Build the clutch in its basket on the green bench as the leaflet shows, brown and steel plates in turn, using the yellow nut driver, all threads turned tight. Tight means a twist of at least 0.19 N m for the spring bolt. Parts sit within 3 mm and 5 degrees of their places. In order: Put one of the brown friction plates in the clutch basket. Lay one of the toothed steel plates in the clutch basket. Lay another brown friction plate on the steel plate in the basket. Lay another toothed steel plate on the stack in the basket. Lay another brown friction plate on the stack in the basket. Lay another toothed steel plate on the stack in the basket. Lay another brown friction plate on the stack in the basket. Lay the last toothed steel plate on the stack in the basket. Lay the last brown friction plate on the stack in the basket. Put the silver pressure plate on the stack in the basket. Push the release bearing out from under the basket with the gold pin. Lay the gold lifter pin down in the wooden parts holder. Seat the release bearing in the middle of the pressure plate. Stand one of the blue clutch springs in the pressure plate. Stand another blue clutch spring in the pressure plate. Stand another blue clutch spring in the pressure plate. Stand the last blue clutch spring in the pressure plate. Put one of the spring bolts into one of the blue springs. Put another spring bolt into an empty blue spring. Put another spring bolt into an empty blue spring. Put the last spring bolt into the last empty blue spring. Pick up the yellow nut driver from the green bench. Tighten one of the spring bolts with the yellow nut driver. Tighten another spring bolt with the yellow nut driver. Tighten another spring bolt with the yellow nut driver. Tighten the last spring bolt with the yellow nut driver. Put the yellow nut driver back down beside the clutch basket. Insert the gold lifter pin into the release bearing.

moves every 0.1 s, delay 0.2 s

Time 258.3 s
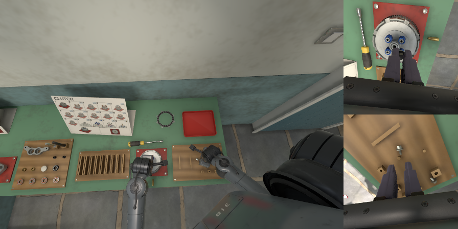C568 R543737274499600500534501594018e594635215 L470722267501600505501505400010e469650175 E461569

L500516500
L501510500
L500504500500500500500
hold
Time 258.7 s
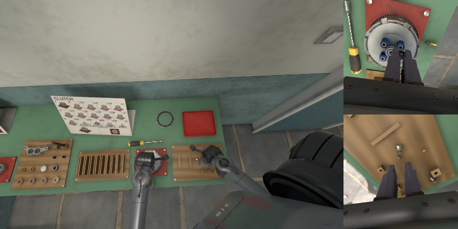C568 R543737274499600500534501594018e594635216 L470729267500600500505500400010e468650179 E461569

hold
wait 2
L501502500
L501504500
L501505501
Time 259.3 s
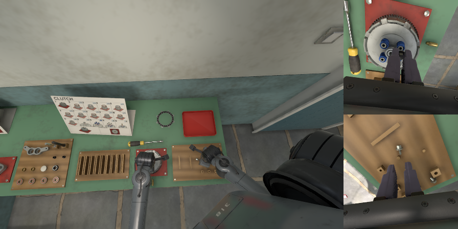C568 R543737274499600500534501594018e594635216 L470729267500600500505500400010e468650180 E461569

L500505501
L500505500
L500505500
L500505500
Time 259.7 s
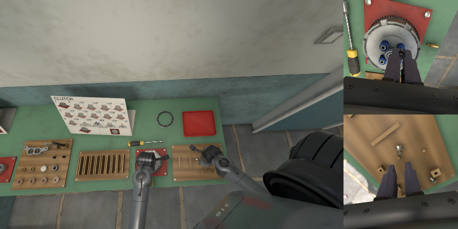C568 R543737274499600500534501594018e594635216 L470731267500600500505500400010e468650181 E461569

L500505500
L500504500
L500503500
hold
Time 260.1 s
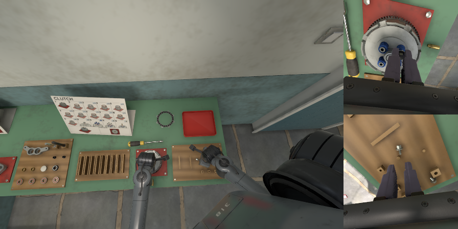C568 R543737274499600500534501594018e594635216 L470733267500600500505500400010e468650181 E461569

L500500500
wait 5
L500500500500509500500
L500500500500521500500
L500500500500533500500
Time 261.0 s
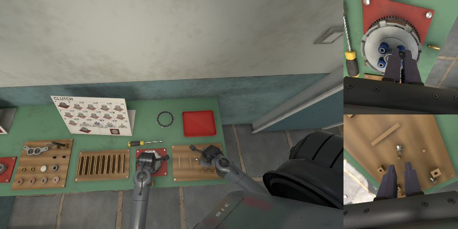C568 R543737274499600500534501594018e594635216 L470733267500600500500500400010e468650181 E461569

L500500500500542500500
L500500500500546500500
L500500500500547500500
L500500501500547500500
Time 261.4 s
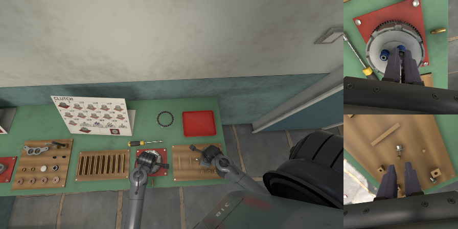C568 R543737274499600500534501594018e594635216 L470734267500600500444500417010e462649183 E461569

L500501501501547500500e477495512
L500501501501547500500
L500501501500547500500
L500501501500547500500
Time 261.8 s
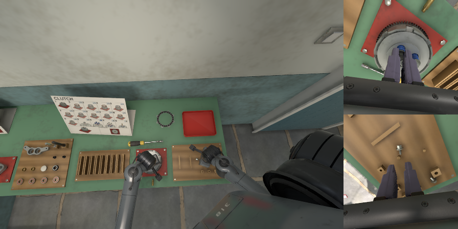C568 R543737274499600500534501594018e594635216 L470734267500600500403501474010e454648187 E461569

L500501501501544500500
L500501501501534500500
L501501500501523500500
L501501500500511500500
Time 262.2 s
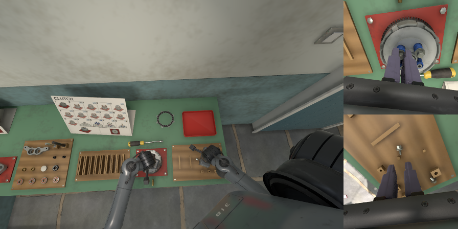C568 R543737274499600500534501594018e594635216 L470734267501600500407501536010e446645193 E461569

L501501500500503500500
hold
hold
L501501500500500500510
L501501500500500500505
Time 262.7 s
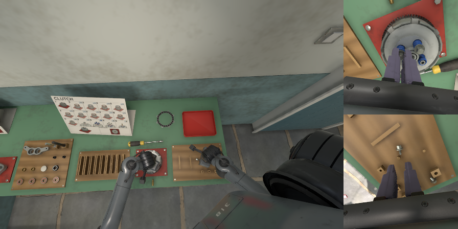C568 R543737274499600500534501594018e594635216 L470734267501600500411500546010e444644194 E461569

hold
hold
R499502500500500500510 L499495501
R498506501 L499487501
R496510501 L500476500
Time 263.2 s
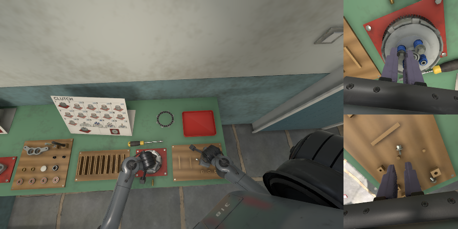C568 R543737274499600500534501594018e594635216 L470734267501600500411500546015e444644194 E461569

R495514502 L501466500e510504496
R495517502500499500500 L500466500e514504499
R494517502 L499474501e518505500
R494517502 L500485500e517505500
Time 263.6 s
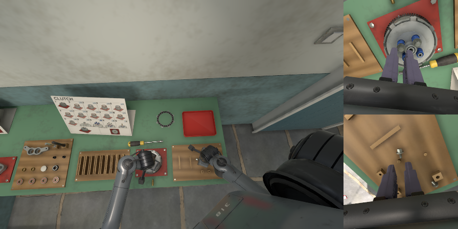C568 R541742275500600499534501594028e591637219 L470722267501600501411500546015e448646192 E461569

R495517501 Le510503500
R496517501
R498518501
R499516501
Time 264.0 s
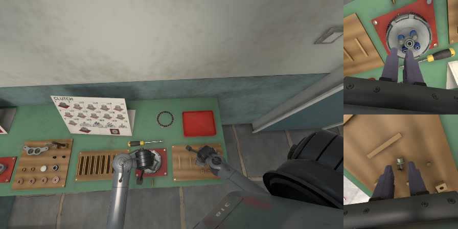C568 R539750275500600499533501594028e587640222 L470716267501600501411500546015e453647192 E461569

R500511500
R500506500
R500503500
hold
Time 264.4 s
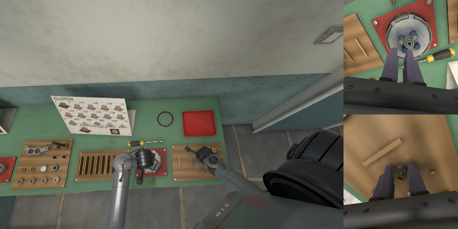C568 R539756276500600499533501594028e585642224 L470716267501600500411500546015e453647192 E461569

hold
R500499500500500500472
hold
hold
hold
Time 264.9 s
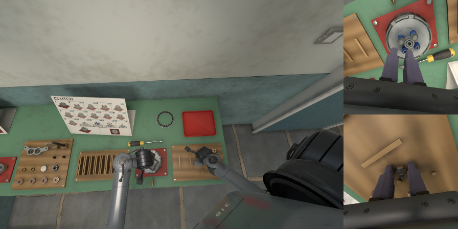C568 R539756276499600500533501594028e584642224 L470716267501600500411500546015e453647192 E461569

hold
hold
hold
hold
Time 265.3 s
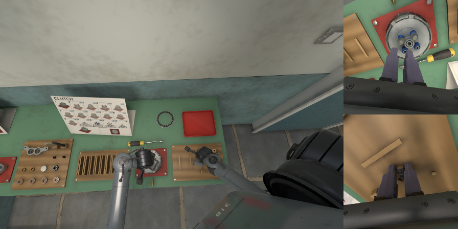C568 R539756276499600500533501594017e585642224 L470716267501600500411500546015e453647192 E461569

R500494500
R500487500e508497497
R500481501
R500477506
R498481515
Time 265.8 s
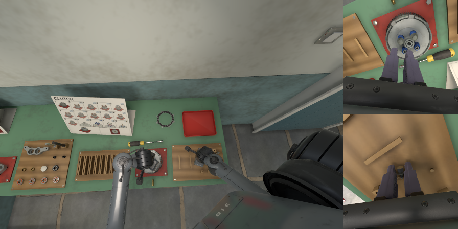C568 R539751276499600500533500594017e587641223 L470716267501600500411500546015e453647192 E461569

R496489525
R494498528
R496505524
R498512514
